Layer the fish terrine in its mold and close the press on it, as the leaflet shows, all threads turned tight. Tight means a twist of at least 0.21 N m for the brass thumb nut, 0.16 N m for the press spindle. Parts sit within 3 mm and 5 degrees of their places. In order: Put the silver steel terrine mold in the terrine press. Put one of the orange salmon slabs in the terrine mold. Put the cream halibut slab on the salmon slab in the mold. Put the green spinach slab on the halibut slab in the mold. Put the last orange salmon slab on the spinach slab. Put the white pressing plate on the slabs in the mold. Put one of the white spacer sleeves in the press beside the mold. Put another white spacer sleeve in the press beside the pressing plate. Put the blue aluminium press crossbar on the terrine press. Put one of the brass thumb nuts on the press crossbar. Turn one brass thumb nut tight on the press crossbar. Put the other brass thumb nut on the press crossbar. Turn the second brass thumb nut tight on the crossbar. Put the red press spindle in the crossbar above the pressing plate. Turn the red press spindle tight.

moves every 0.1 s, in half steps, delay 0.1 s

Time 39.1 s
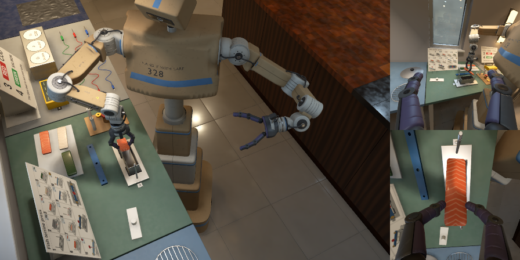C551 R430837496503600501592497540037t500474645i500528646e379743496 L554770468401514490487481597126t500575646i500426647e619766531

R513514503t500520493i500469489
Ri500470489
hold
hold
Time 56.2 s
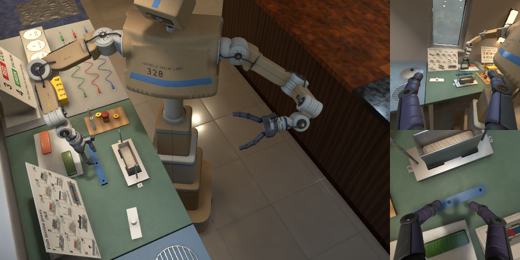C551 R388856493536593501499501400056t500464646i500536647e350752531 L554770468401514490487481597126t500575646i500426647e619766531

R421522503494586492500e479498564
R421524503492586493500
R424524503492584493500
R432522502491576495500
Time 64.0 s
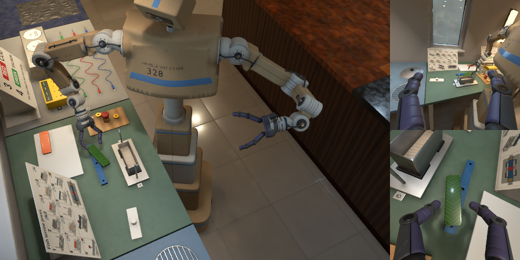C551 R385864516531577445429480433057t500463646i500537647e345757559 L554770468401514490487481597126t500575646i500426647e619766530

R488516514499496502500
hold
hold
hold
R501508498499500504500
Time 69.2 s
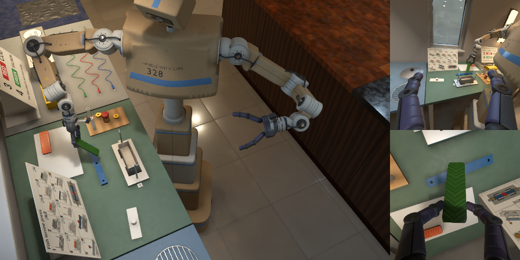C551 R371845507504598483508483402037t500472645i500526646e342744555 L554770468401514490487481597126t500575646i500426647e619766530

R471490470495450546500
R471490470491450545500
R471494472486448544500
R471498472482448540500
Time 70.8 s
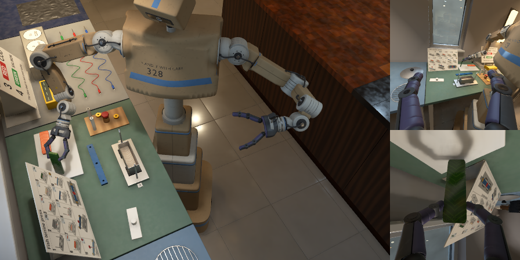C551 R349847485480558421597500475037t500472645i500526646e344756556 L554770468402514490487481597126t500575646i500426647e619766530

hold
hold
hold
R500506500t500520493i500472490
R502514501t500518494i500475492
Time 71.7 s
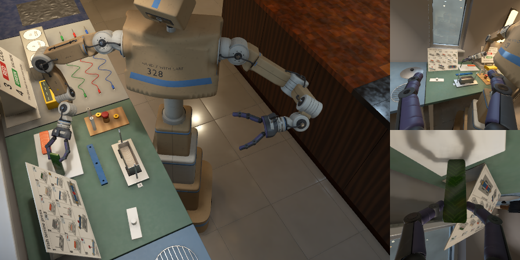C551 R349850486480557421597500475038t500472645i500527646e345759555 L554770468401514490487481597126t500575646i500426647e619766530

R508504528
R506506529t500514496i500481495
R508508533
R509512539
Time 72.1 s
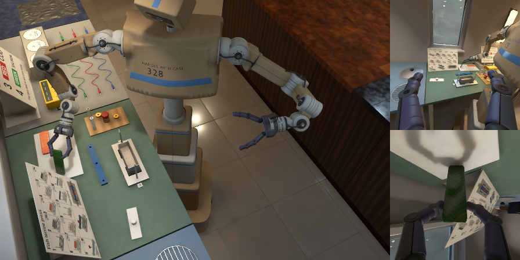C551 R350850491480557421597500475038t500472645i500527646e345760556 L554770468401514490487481597126t500575646i500426647e619766530

R510512538510500498500t500513496
R508510533522500495500
R508510531531500492500
R508510531536500492500
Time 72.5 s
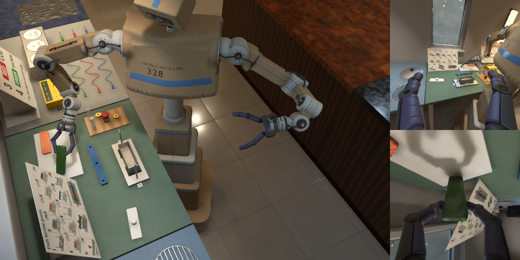C551 R352853498480563425597500475038t500472645i500527646e345759558 L554770468401514490487481597126t500575646i500426647e619766530

R508512531539500489500
R508512528542498488500
R506516526540498490500t500512498i500483495
R505518525540500490500t500491504i500513504
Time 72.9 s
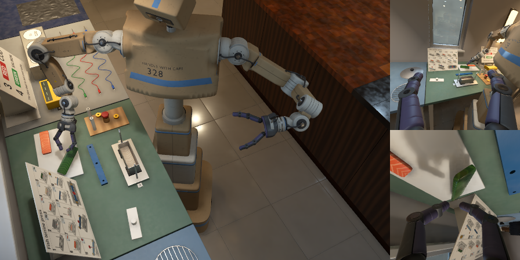C551 R354857504486581444597500475013t500483642i500513642e343749560 L554770468401514490487481597126t500575646i500426647e619766530

R505518522540500490500
R502510513526500494500
R500504506
R500500503
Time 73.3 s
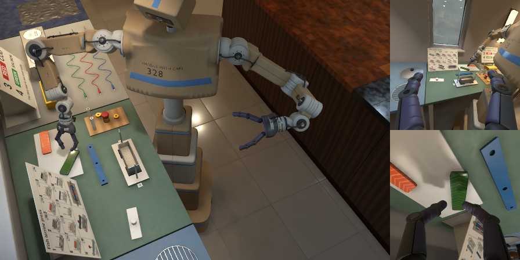C551 R355861508491593465597500476032t500475646i500523646e342747559 L554770468401514490487481597126t500575646i500426647e619766530

hold
hold
R502496501503510500500t500498500i500503500
R502494501507522498500t500489500i500511500
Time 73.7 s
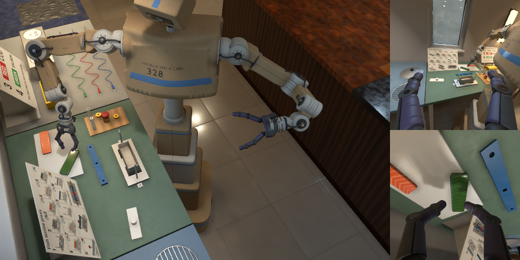C551 R355861509491593466597500476034t500474646i500525646e342747558 L554770468401514490487481597126t500575646i500426647e619766530

R502492501512538495500
R503492500518554492500
R503494500522566487500
R503496500521576484500
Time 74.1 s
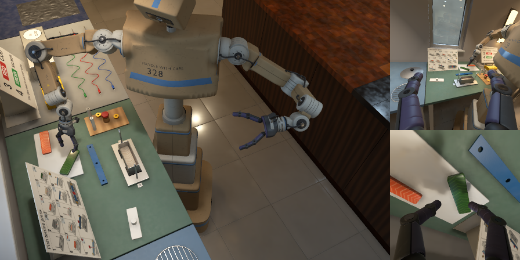C551 R355860509487597478585500447055t500464646i500535646e343749555 L554770468401514490487481597126t500575646i500426647e619766530

R502498501520578480500
R500500503520580477500
R500502506517580475500
R500502506512578474500
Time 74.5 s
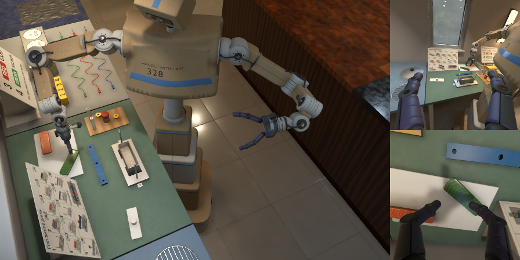C551 R356860509495600497545500411056t500463646i500536646e344751548 L554770468401514490487481597126t500575646i500426647e619766530

R500502506505580473500
R500502506502578473500
R499504507498578472500
R499506507494578471500
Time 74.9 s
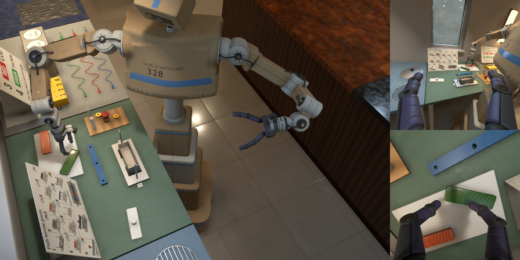C551 R356861510511599500497500400056t500463646i500536646e344752549 L554770468401514490487481597126t500575646i500426647e619767530

R501506508489578472500
R502504510485578474500
R504506511483578477500
R504506511479580479500
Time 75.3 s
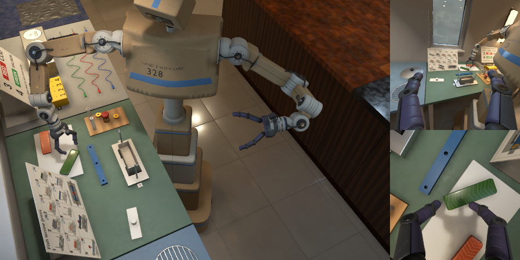C551 R357863511526594480439500421056t500463646i500536646e343750555 L554770468401514490487481597126t500575646i500426647e619766530

R505508510475582483500
R507508511472578487500
R508510509471578491500
R508510509471578494500e510548503
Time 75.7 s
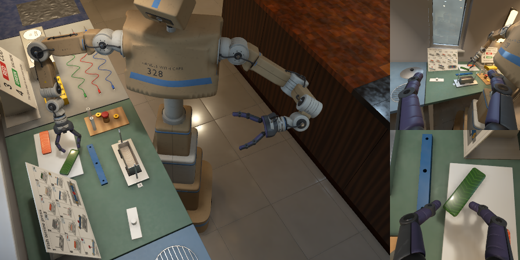C551 R357865512518586453406500465056t500463646i500536646e343750561 L554770468401514490487481597126t500575646i500426647e619766530

R508510509473572498500e516562500
R508510507476562500500e518564500
R506512508483544501500e520560501
R503510505489528504500
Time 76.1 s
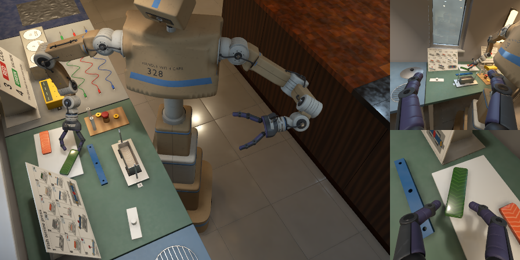C551 R358867512493577436401501511056t500463646i500536646e345760562 L554770468401514490487481597126t500575646i500426647e619766530

R500506506
hold
hold
hold
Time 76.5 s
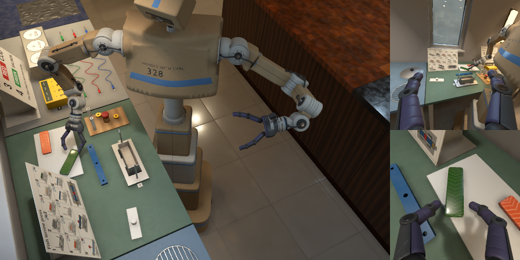C551 R358868513487574435402500519056t500463646i500536646e347765562 L554770468401514490487481597126t500575646i500426647e619766530

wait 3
R500498503
hold
hold
R500508497498500499500
R498518490
R498526487
R497528485
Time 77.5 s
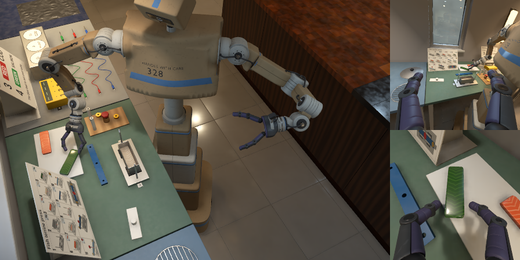C551 R358870512487574434402500519056t500463646i500536646e348767562 L554770468401514490487481597126t500575646i500426647e619766530

R498524487e512522505
R498518490e509518511
R498510499e505510510
hold
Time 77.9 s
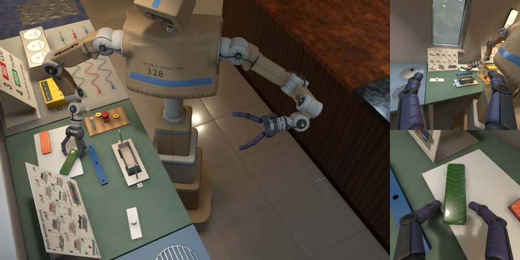C551 R358875509487574434402500519056t500463646i500536646e350772562 L554770468401514490487481597126t500575646i500426647e619766530

hold
hold
Rt500511500i500490501
Rt500508499i500490499
Rt500508498i500488498
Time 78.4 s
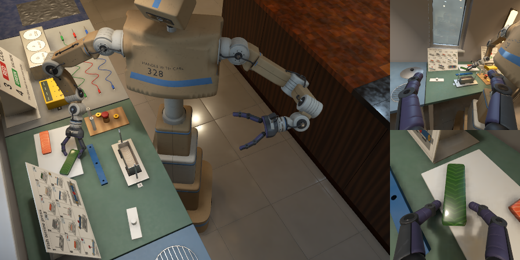C551 R357876509487574434402499519055t500464646i500535646e350772562 L554770468401514490487481597126t500575646i500426647e619766530

Rt500504498i500494499
hold
hold
hold
hold
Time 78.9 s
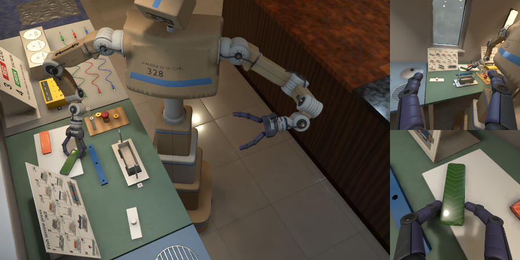C551 R358876509487574434402500519044t500466645i500527645e350772562 L554770468401514490487481597126t500575646i500426647e619766530

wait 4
R499492502
R499478502
R497466500t500507500i500495500
R499462502t500507500i500494499
R502470501t500508499i500492498
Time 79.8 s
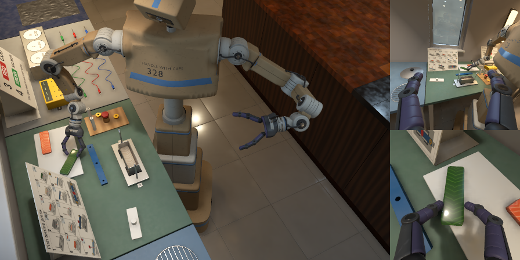C551 R357873509487574434402500519039t500470645i500526645e349769563 L554770468401514490487481597126t500575646i500426647e619766530

R502482501t500502500i500496500
Rt500498501i500504502
R499498502
hold
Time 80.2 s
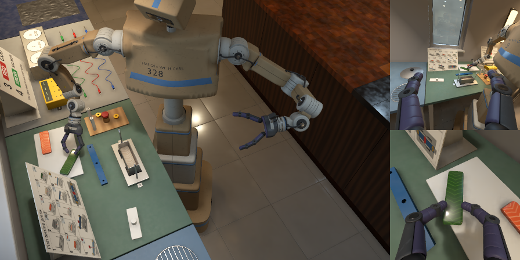C551 R358869509487574434402500519027t500476645i500520645e347766563 L554770468401514490487481597126t500575646i500426647e619766530

Rt500496501i500506501
Rt500489500i500511500
Ri500510500
Rt500494500
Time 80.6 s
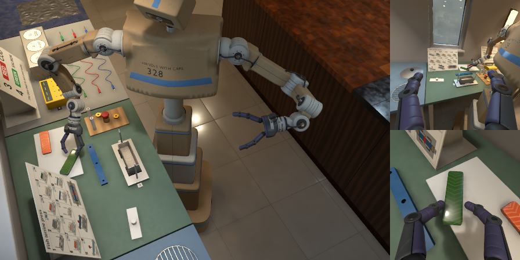C551 R358869509487574434402500519043t500469646i500529647e347766563 L554770468401514490487481597126t500575646i500426647e619766530

hold
hold
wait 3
R501496508
R504496517
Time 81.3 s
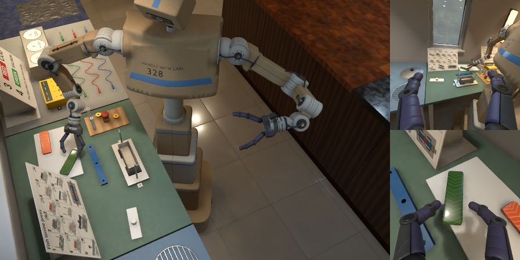C551 R358869509487574434402500519055t500463646i500535646e347766563 L554770468401514490487481597126t500575646i500426647e619766530

R505496522
R503498521
R501498514
hold
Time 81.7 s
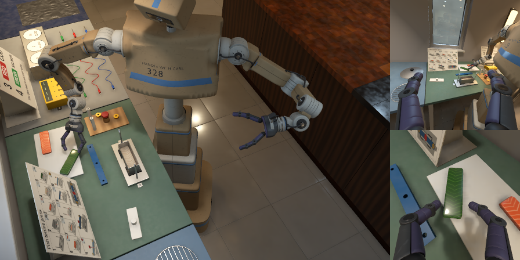C551 R358869512487574434402500519055t500463646i500535646e347766564 L554770468401514490487481597126t500575646i500426647e619766530

hold
hold
R503508497500504500500
R507518492500506500500
R505526488500506500500
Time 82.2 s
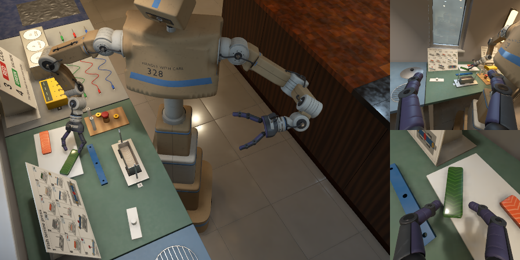C551 R358869512487574434402500520055t500463646i500535646e348766564 L554770468401514490487481597126t500575646i500426647e619766530

R502526486500504500500
R498524487
R498518490
R498510496
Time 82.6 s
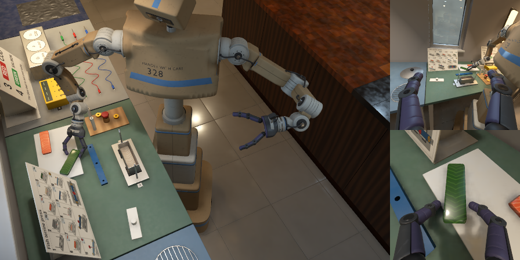C551 R359875509485574435403500523055t500463646i500535646e350772563 L554770468401514490487481597126t500575646i500426647e619766530

hold
Ri500501501
hold
Rt500506500i500495501
Rt500503499i500496500
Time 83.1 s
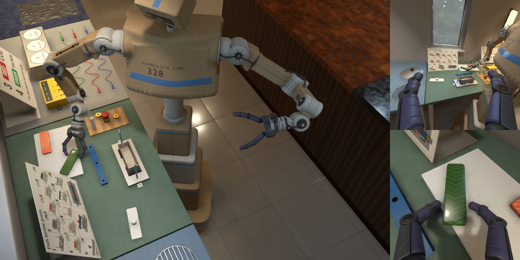C551 R358876509484574435403499523055t500463646i500535646e351773563 L554770468401514490487481597126t500575646i500426647e619766530

Rt500512498i500482497
R502502501t500513497i500479496
Rt500507499i500489499
Rt500504499i500499500
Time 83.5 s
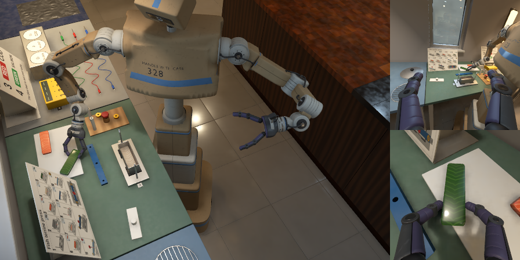C551 R359876508484574435403500523040t500469645i500526645e351773563 L554770468401514490487481597126t500575646i500426647e619766530

Rt500505499i500498500
Rt500510499i500492499
hold
Rt500511498i500489498
Rt500512497i500488497
Rt500513497i500486497
R496500502i500485496
R496486502t500514496i500484495
R497472503t500515496i500483495
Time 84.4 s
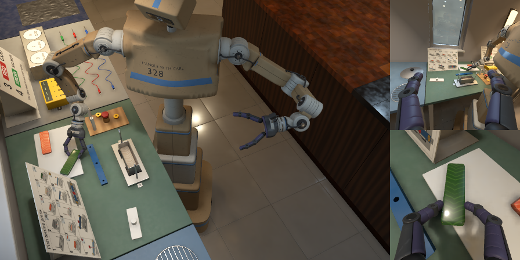C551 R359876509485574435403500523039t500470646i500525645e351772563 L554770468401514490487481597126t500575646i500426647e619766530

R499462502t500517495i500480494
R500464503
R502476501t500518495i500477492
hold
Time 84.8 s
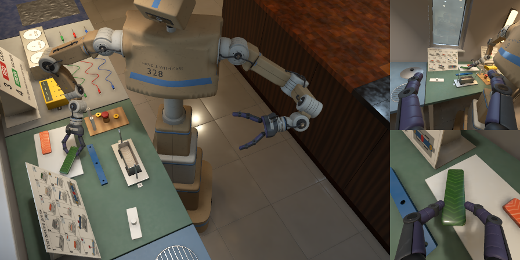C551 R358870509485574435403500523038t500471646i500526646e348767563 L554770468401514490487481597126t500575646i500426647e619766530

R502496501t500518495i500474491
Rt500519494i500473490
R500494503t500520494i500472490
R500482503499498502500t500521493i500471488
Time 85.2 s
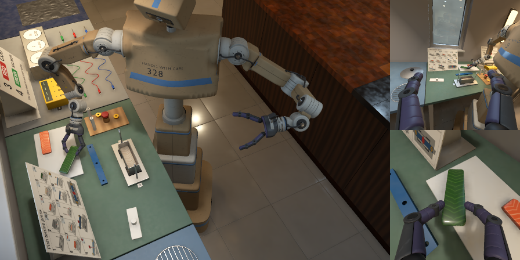C551 R359869508485574435403500523037t500472646i500526646e348766563 L554770468401514490487481597126t500575646i500426647e619766530

R506462502500496503500i500470488
R519438503500490506500
R536420502500484506500
R558414503503478500500t500520494i500471489
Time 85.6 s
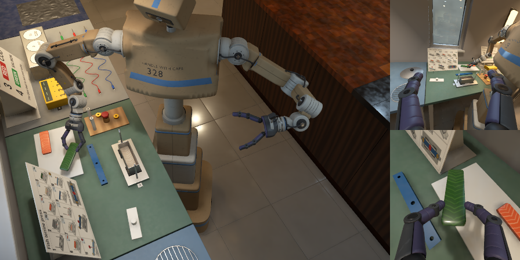C551 R361860509486574435402497518037t500472646i500526646e346761564 L554770468401514490487481597126t500575646i500426647e619766530

R578416501507474495500i500472489
R594430501508470494500
R601444502507468495500t500519494
R608456503504464495500i500473490
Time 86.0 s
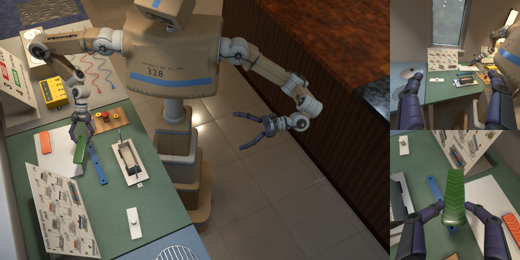C551 R375846509497577437400498503037t500472646i500526646e343749564 L554770468401514490487481597126t500575646i500426647e619766530

R614464503500460494500
R615476504495458488500t500518494
R617488505492456482500
R615500504493460486500
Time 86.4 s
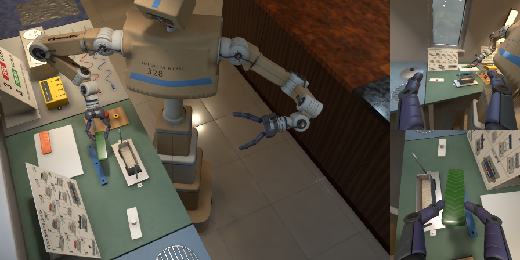C551 R402838509521577439404504472037t500472646i500526646e343751564 L554770468401514490487481597126t500575646i500426647e619766530

R612510501498466496500e520572477
R591518502508480512500
R565522501516494524500
R539526504514502520500
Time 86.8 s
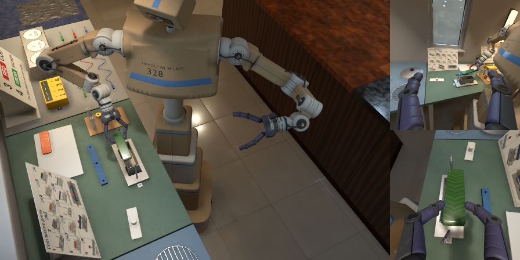C551 R423841509530579446411503454037t500472646i500526646e347765560 L554770468402514490487481597126t500575646i500426647e619767530

R520524504507502511500
R506516505
R499506504502500501500
hold
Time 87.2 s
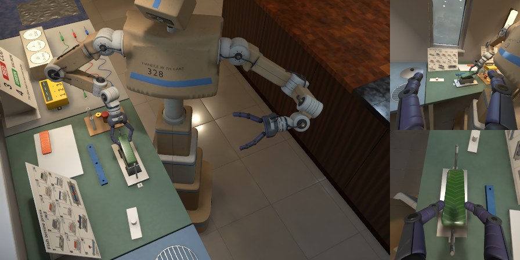C551 R426846509523583450411498455037t500472646i500526646e353777558 L554770468401514490487481597126t500575646i500426647e619767530

R500498503
hold
hold
R499510502502502494500
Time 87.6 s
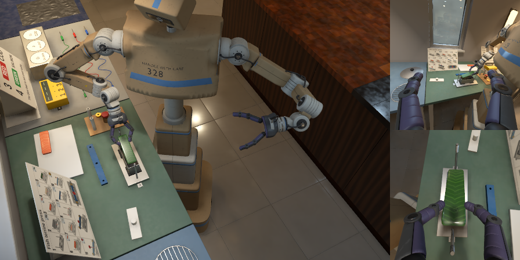C551 R426846509523584450411498455037t500472646i500526646e353776558 L554770468401514490487481597126t500575646i500426647e619767530

R497524503503504490500
R496536502504502493500
R499542502
R501540498
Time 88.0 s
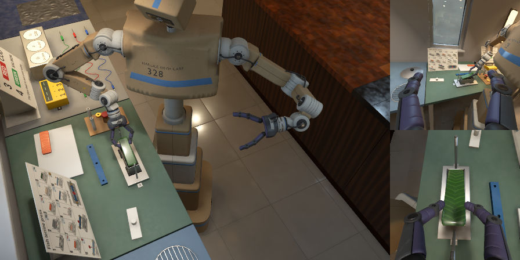C551 R426852509526583452410503457037t500472646i500526646e352775556 L554770468401514490487481597126t500575646i500426647e619767530

R502532501
R499516502
hold
R499498502
